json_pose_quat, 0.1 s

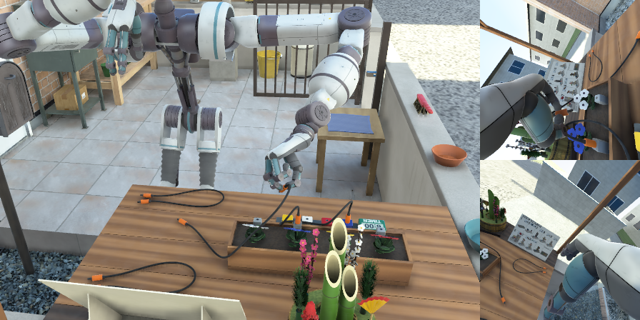R 597 69 566, 1 0 -100, 100 0 1, 119, tips 21 -14 152, 30 130 154, 6 130 155. L 647 513 220, 61 18 -77, -60 74 -31, 2, tips 24 -41 133, 27 -70 136, 9 -56 78. Camera 1709 598 926, -85 -17 -50, -19 98 -2
{"right": {"position": [0.597, 0.069, 0.566], "rotation": [0.003, 0.707, 0.708, 0.002], "gripper": 0.119, "thumb": [0.021, -0.014, 0.152], "index": [0.030, 0.130, 0.154], "middle": [0.006, 0.130, 0.155]}, "left": {"position": [0.647, 0.513, 0.220], "rotation": [0.337, -0.356, 0.870, -0.037], "gripper": 0.002, "thumb": [0.024, -0.041, 0.133], "index": [0.027, -0.070, 0.136], "middle": [0.009, -0.056, 0.078]}}

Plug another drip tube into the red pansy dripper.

{"right": {"position": [0.598, 0.069, 0.566]}, "left": {"position": [0.648, 0.574, 0.223], "rotation": [0.382, -0.329, 0.863, -0.020], "gripper": 0.000, "thumb": [0.025, -0.046, 0.131], "index": [0.028, -0.064, 0.133]}}
